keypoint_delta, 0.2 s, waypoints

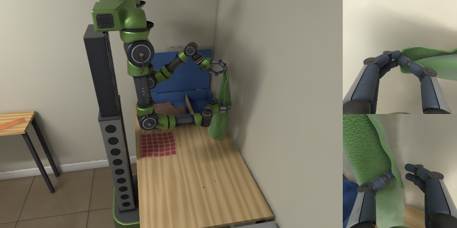R 340 854 1276, 85 8 52, 52 0 -86, 20, tips 0 -18 144, 12 19 146, -12 19 146. L 310 628 1313, 92 14 -35, -13 99 5, 0, tips 0 5 142, 12 -6 144, -12 -8 145. Base. Camera 1963, -1 59 81, 100 1 0

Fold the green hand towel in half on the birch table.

R498499502503502495497502505t500502501i500497500m500497500 L499499499501502500501502500t500483491i500514493m500515493 B500501500
